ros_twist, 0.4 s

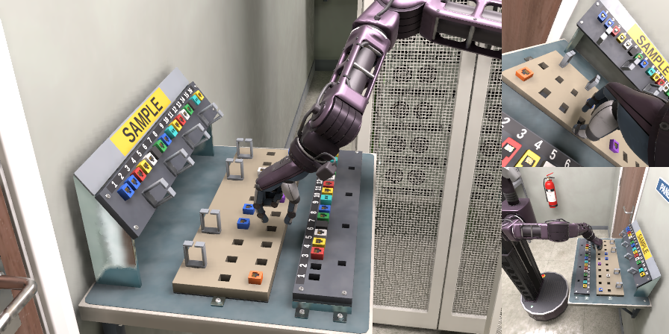R 547 -16 56, -1 0 -100, 100 3 -1, 15, tips 13 20 105, 13 59 106, 6 37 62, -8 34 56, -18 33 50. Base. Camera 380 789 597, 22 -85 -47, -97 -23 -5

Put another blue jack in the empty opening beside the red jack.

twist: {linear: {x: 0.124, y: -0.124, z: -0.001}, angular: {x: 0.00, y: 0.00, z: 0.00}}
gripper: {position: 0.015}
thumb: {thumb_x: 0.000, thumb_y: 0.000, thumb_z: 0.000}
index: {index_x: 0.000, index_y: 0.000, index_z: 0.000}
middle: {middle_x: 0.000, middle_y: 0.000, middle_z: 0.000}
ring: {ring_x: 0.000, ring_y: 0.000, ring_z: 0.000}
little: {little_x: 0.000, little_y: 0.000, little_z: 0.000}
cmd_vel: {linear: {x: 0.000, y: 0.000}, angular: {z: 0.000}}
